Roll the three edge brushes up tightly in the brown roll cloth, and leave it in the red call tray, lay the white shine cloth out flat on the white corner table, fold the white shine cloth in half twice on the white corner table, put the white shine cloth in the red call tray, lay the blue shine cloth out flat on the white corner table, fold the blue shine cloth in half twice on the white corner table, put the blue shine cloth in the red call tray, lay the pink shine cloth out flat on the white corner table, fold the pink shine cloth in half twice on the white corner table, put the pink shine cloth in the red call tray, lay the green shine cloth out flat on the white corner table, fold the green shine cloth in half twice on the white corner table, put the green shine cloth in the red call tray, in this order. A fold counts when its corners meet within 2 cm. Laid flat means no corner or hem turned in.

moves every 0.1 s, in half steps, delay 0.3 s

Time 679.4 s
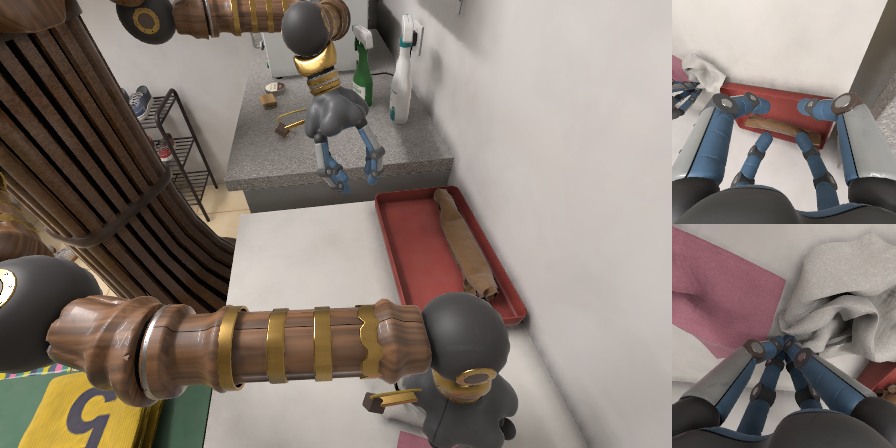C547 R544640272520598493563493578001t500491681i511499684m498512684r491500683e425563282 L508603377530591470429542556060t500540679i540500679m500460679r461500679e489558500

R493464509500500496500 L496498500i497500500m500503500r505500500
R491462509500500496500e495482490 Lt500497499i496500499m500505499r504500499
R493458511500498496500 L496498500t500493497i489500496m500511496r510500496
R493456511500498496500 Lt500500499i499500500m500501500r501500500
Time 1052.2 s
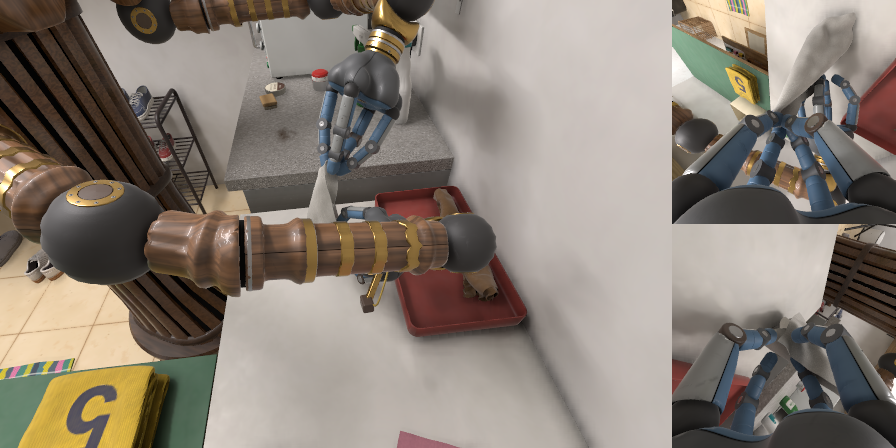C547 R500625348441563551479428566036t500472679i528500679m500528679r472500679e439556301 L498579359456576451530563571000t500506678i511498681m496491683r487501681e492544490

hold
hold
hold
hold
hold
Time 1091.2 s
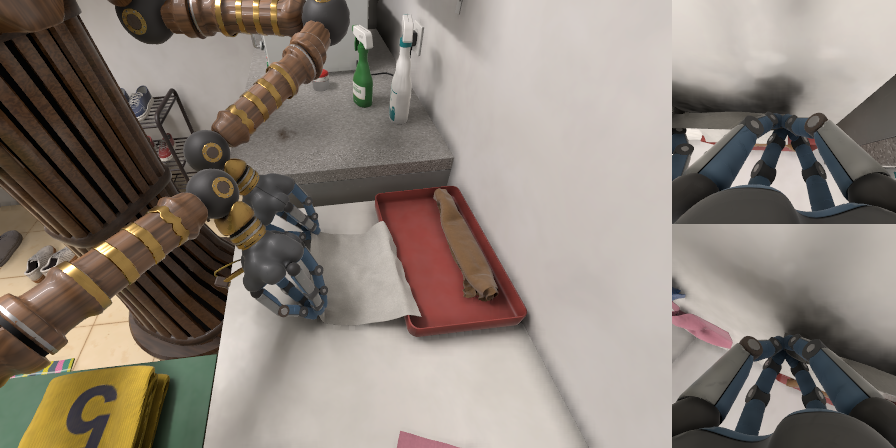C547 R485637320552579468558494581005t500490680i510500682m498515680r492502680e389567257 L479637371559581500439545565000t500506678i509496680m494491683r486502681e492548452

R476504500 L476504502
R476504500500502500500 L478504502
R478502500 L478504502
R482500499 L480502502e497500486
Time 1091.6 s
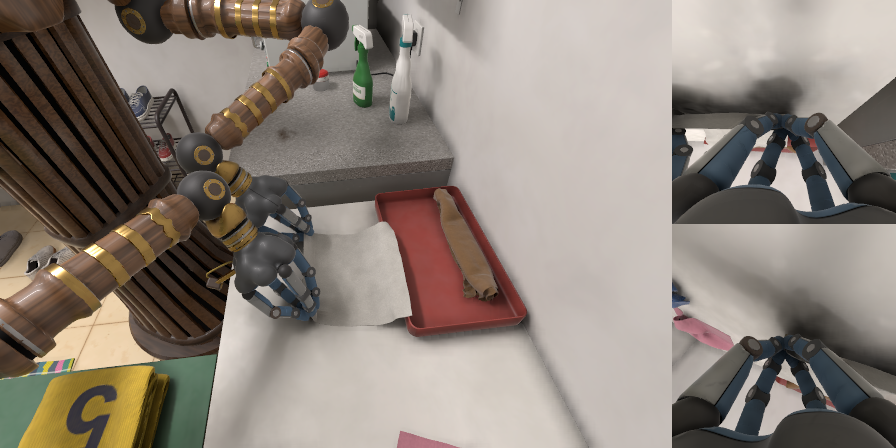C547 R480638319552579469558494581005t500490680i510500682m498515680r492502680e387566255 L474638370559581500439545565000t500506678i509496680m494491683r486502681e492551449

R482500499 L482502501
R482502499 L484502501e497496486
R484502499 L484502501e497484482
R486500499 L484500501e496476480
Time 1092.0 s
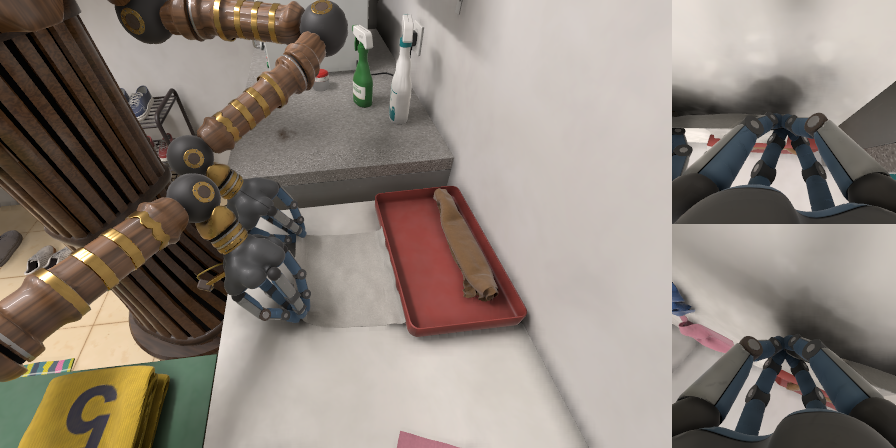C547 R476638319552579468559494581005t500490680i510500682m498515680r492502680e384567254 L470639370559580500439545565000t500506678i509496680m494491683r486502681e491551446

R486500499 L484500503e497482484
R484500499 L484500503e497492488
R484498499 L484498501
R484500499 L482500501
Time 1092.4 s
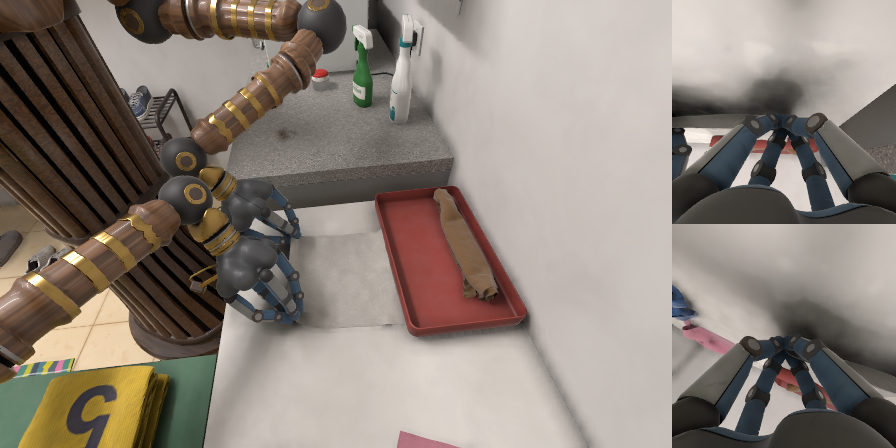C547 R472639318552580468559494581005t500490680i510500682m498515680r493502680e381568253 L467639370559580500439545565000t500506678i509496680m494491683r486502681e490548442

R482502499 L480502502
R480500500 L480500502e495494482
R480500498 L480500502e494486480
R482500497 L482500501e494480478
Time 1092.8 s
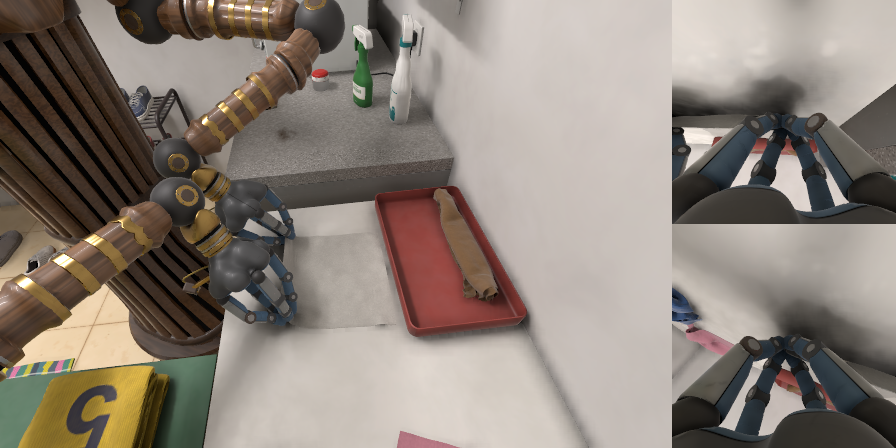C547 R469639318552579468559494581005t500490680i510500682m498515680r493502680e379568253 L463640370559580500439545565000t500506678i509496680m494491683r486502681e489548439

R486500499 L486500503e492480481
L492500505e497488492
hold
hold
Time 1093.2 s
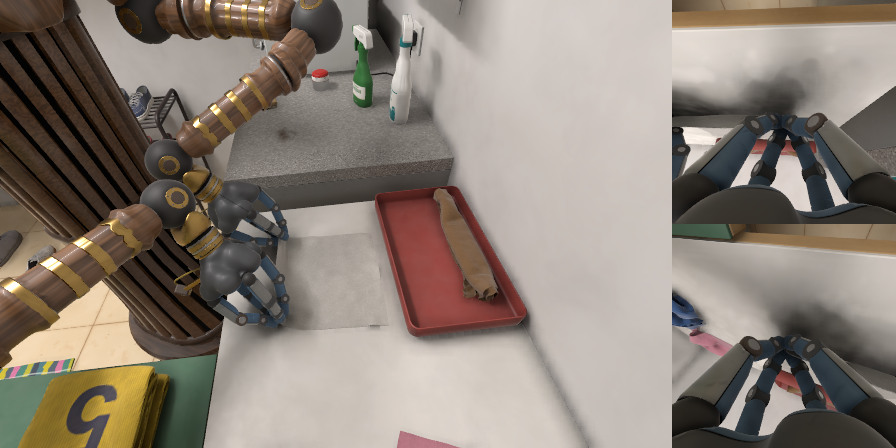C547 R465640317552580468559494581005t500490680i510500682m498515680r493502680e376568252 L459640369560580500439545565000t500506678i509496680m494491683r486502681e488544434

hold
R498498498t500522486i465500476m502467478r530498478 L498498504t500482488i468504477m505538475
R498498496t500514490i475500483m502475484r521498485 L496498506t500489492i477504483m504527483r525498483
R496498496t500500496i495500493m502491493r503498494 Lt500503498i496504493m504504494r508498492
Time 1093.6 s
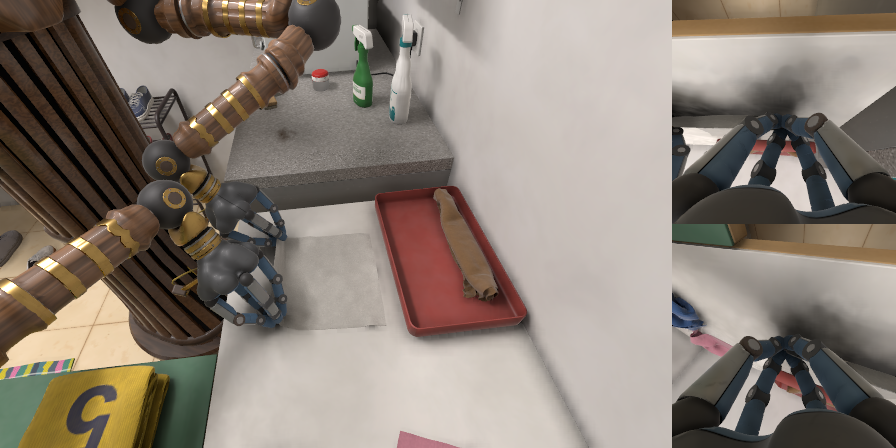C547 R465640317552580468559494581005t500490680i510500682m498515680r493502680e376568252 L459640369559581500439545566000t500506678i509496680m494491683r486502681e488544434

R496498496t500489501i512500500m502503498r489498500 L497498508t500513502i510504499m504493495r495498497
R498498496t500490500i511501498m502505499r487498500 L495498508502498500500t500514502i510504499m505487497r494497498
R498498498t500490501i510501499m501505500r486499502 Lt500514503i510504500m505487497r495498499
R496498500500498500500t500497500i504500499r493499501 L496498502t500506501i506501501m503492500
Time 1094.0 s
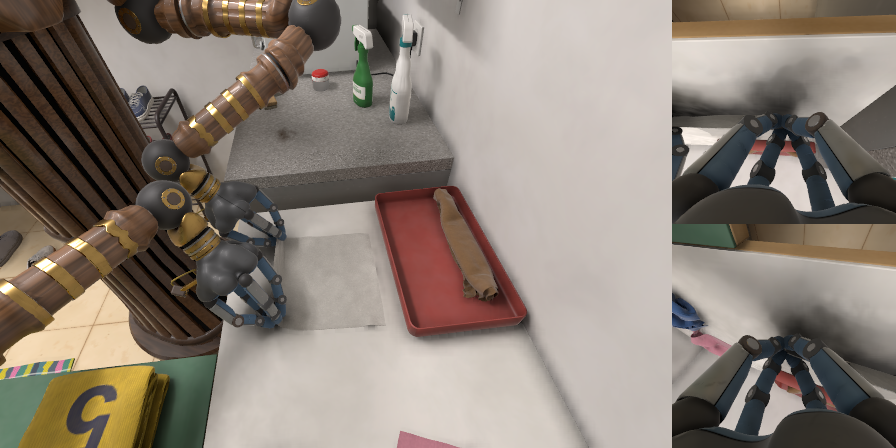C547 R464640317552580469559494581006t500489678i511499680m499515679r492502678e375567251 L458640370559581500439545566000t500507676i511496679m494490682r485502680e488544434

R494498500i501500500m500501500r498500500 L494498502t500501500i502500500m502499500
R490496501t500501500i499500500r501500500 L490498503t500498500r500500501
R488496499t500501500 L486498503i499499500m500502500
R484498495i499500500 L482498503
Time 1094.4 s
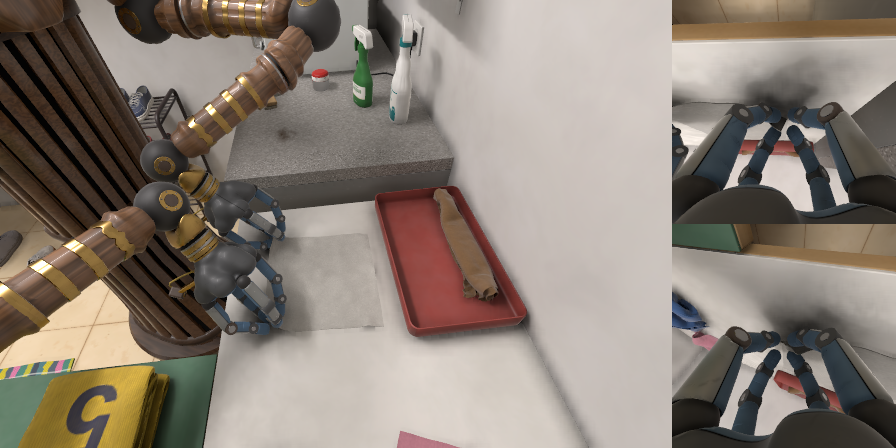C547 R463640316552580469558494581022t500479679i521500679m500520679r479500679e373567251 L458640371559581501439544565024t500522679i521501679m500478678r480500678e488544433

R479498494 L478498506e497502488
R477498494 L478498506e495490484
R479496494t500498500i502500500m500502500r498500500 L479498508t500502500i501500500m500498500r498500499e495480482
R481490491 L481492508e495476484
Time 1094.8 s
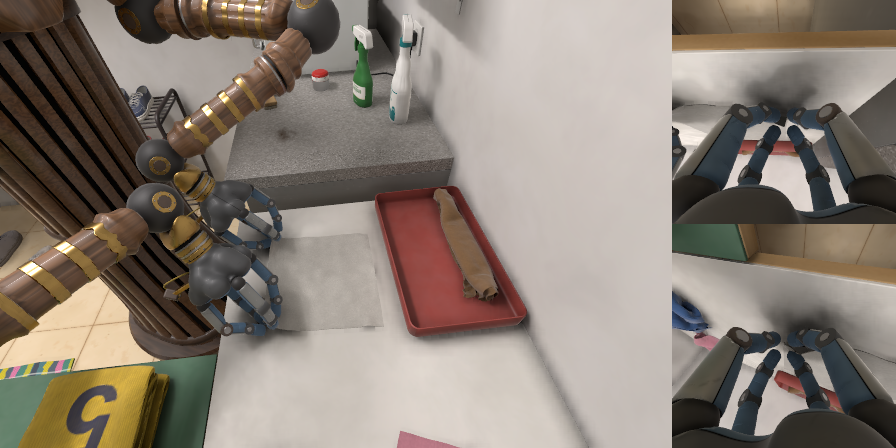C547 R461639315552580469558494581021t500480679i520500679m500520679r480500679e369566249 L455640371559581501439544565020t500520679i520500679m500480678r480500679e487545431

R483484491 L483484509r498500500e493466485
R487478491 L485480511e493454487
R493472491t500497500i503500500m500503500r497500500 L489472511500500502500t500503500i504500500m500497500r497500500e496460498
R499468490502500504500t500492500i508500500m500508500r492500500 L495466510498500506500t500508500i509500500m500491500r492500500e506468522
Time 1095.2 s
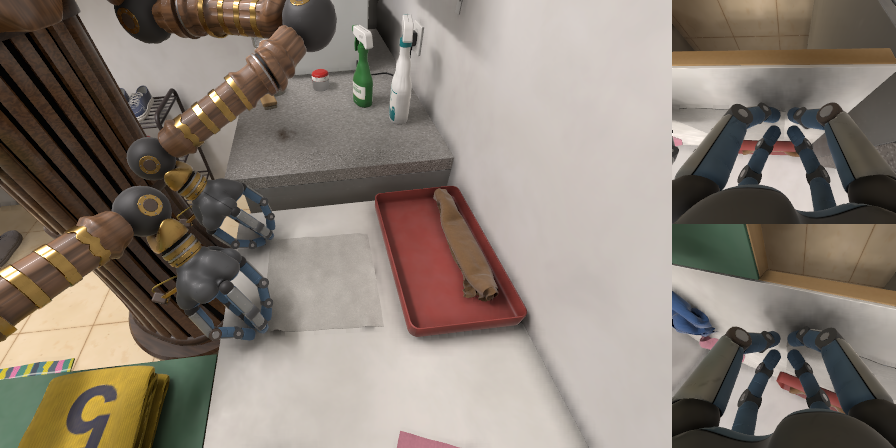C547 R456638312552580469558494581024t500478679i521500679m500522679r479500679e364564248 L450639372559580501439544565023t500522679i521500679m500479678r479500678e485540427

R505464488509500509500t500487500i513500500m500513500r487500500 L503464512497500510500t500513500i514500500m500486500r486500500
R513458485515500515500t500485499i515500500m500515500r484500500 L511458513493500515500t500515500i516500500m500485500r485500500
R515454485520500520500t500490500 L513454515492502521500
R517454483522500522500e492440495 L515454515490502525500m500494501
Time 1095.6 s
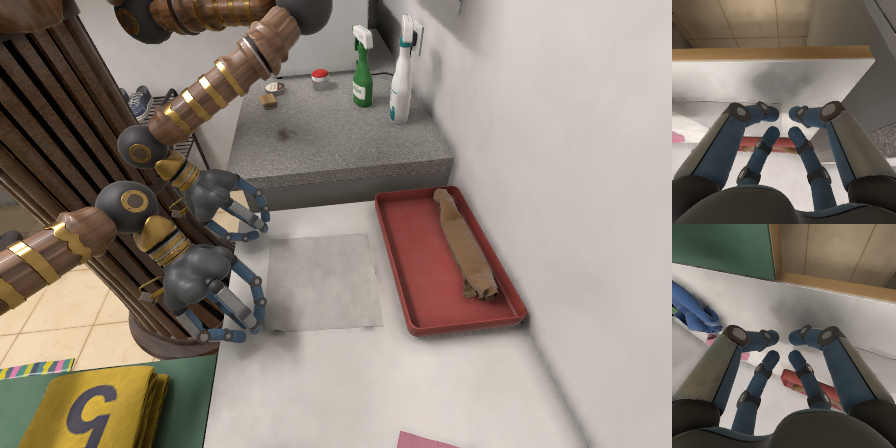C547 R455632310550581470558494581034t500473679i526500678m500526678r474500678e361558246 L448632374557582500438543565034t500527679i526500678m500474678r474500678e486531431

R515456485522498522500 L515458513490502525500r497500501
R513464489518498519500 L511466509494502521500e513486583
R509474491515500513500 L509476507495500514500e507488560
R504486496509500507500 L504486504
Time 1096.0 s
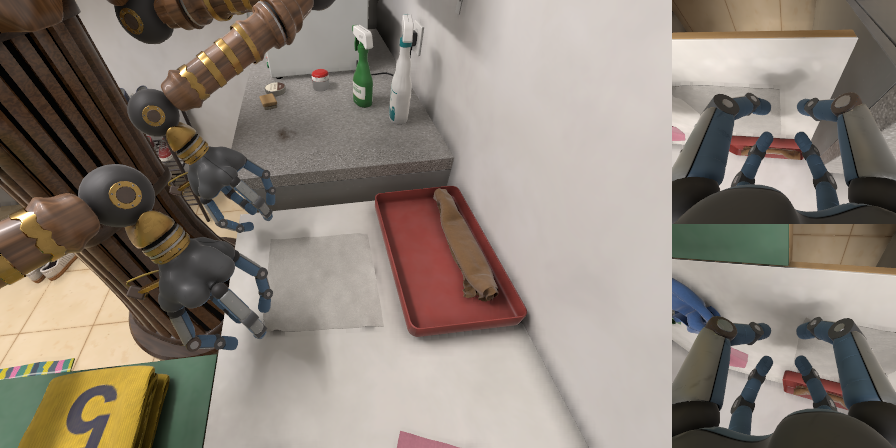C547 R458623306537591483559491580059t500461679i539500679m500539678r460500678e359546245 L451623376543590494432537563059t500540679i540500679m500461679r461500678e491526453

R500494500 L500494502498500502500
hold
hold
hold
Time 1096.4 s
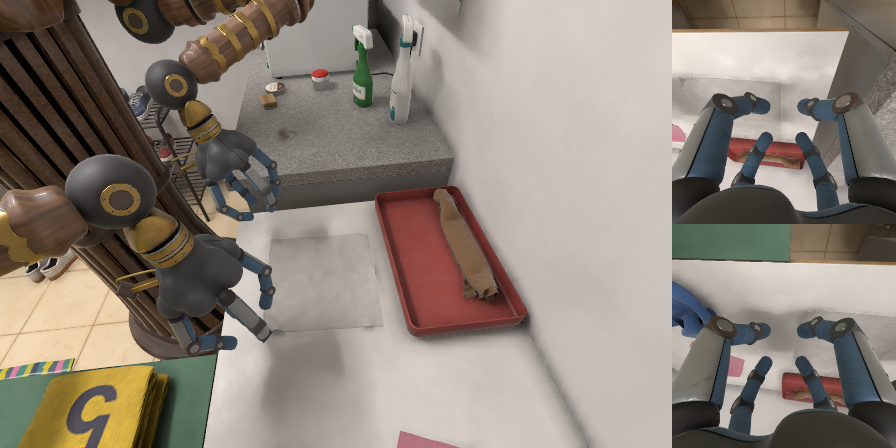C547 R460619305529595492560489579059t500460679i539500679m500539678r460500679e359544245 L452619377535593491429533563060t500540679i540500679m500461679r460500679e492524460

hold
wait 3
R511502511504500504500t500494500i506500500m500506500r495500500 L512504497498500504500t500506500i505500500m500494500r495500500
R524508520509502509500r494500500 L527508490497502508500i506500500r494500500
R536512527511502513500 L541512485495504512500
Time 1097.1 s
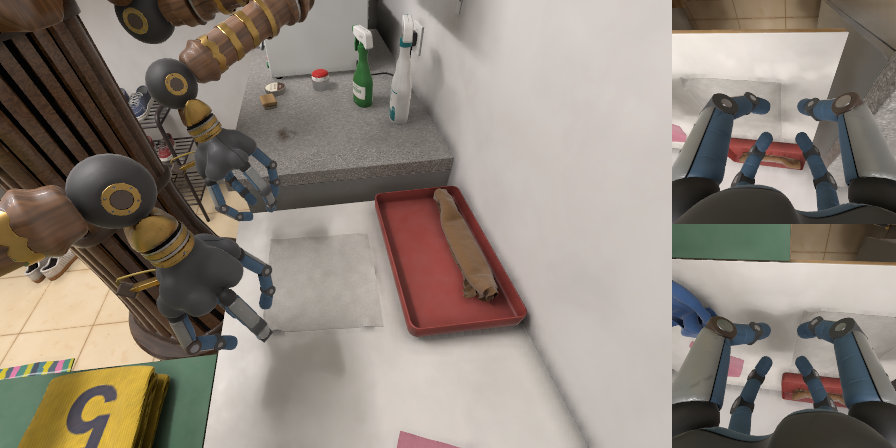C547 R460619305529595491560489579059t500460679i539500679m500539678r460500679e359544245 L452619377535593491429532562060t500540679i540500679m500461679r460500679e492524460

R543512533515502515500i503500500m500503500 L549514480493504517500
R547514536517502517500 L554516476491504519500e504530552
R549516536519502517500 L558516473491504519500e504534548
R551518538519502517500 L560518473491504519500e504540544
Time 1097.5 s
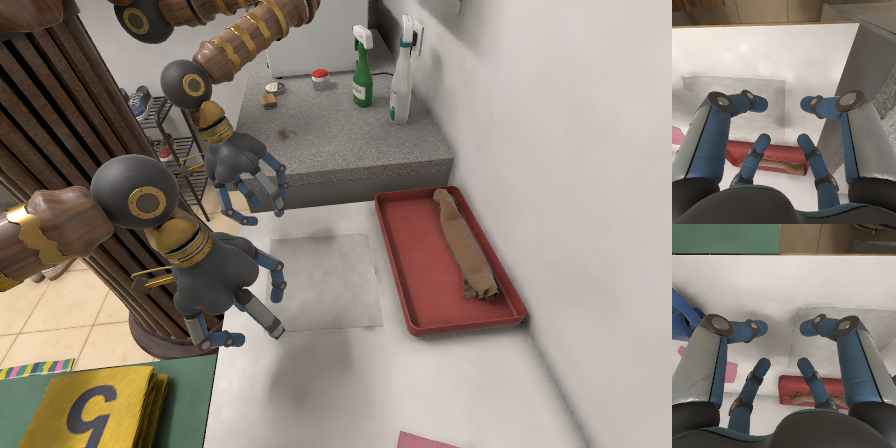C547 R466621309522598498561488578071t500454679i545500679m500545679r455500679e370547248 L459621374527595488428528563071t500546679i545500679m500455679r455500679e493530469

R551520536517502517500 L558520473489506519500e501542534
R549520534515502515500 L556520477491504517500
R543520531515502511500 L549520482493504515500
R534522521511502509500 L539520489495502510500
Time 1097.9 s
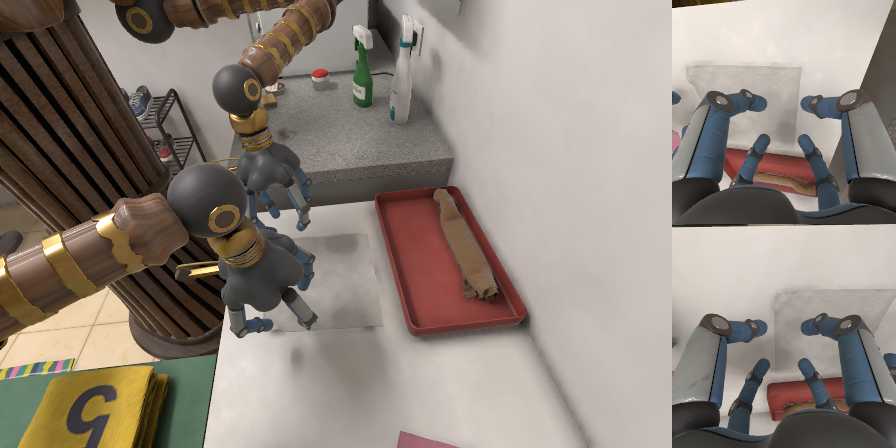C547 R477626318508599512565485575072t500454679i546500679m500546679r454500679e385553253 L472626367512598482426521564072t500546679i546500679m500455679r454500679e493537478

R525522514506502506500e536518521 L528522494496502506500
R519522509e523510514 L518522499
R512522505 L512524501
R510522503 L510524503
